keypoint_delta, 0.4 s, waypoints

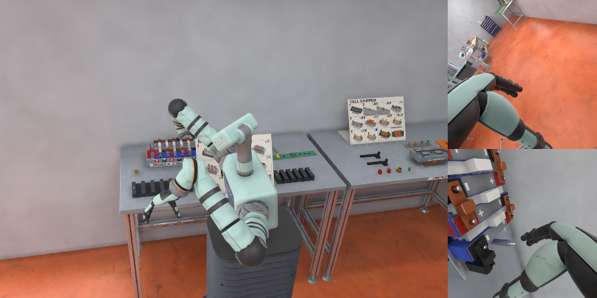R -115 1127 1938, 55 82 14, -20 -3 98, 81, tips 12 -11 103, 20 87 105, 5 89 105. L -163 831 932, 0 100 -1, 98 0 22, 81, tips 13 10 103, 18 -89 104, 3 -90 105. Base. Camera 1287, 2 52 85, 100 -4 0

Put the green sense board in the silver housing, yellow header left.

R499479500498499511503499487t500514501i500491500m501491500 L499500500501499501502500501 B500500500
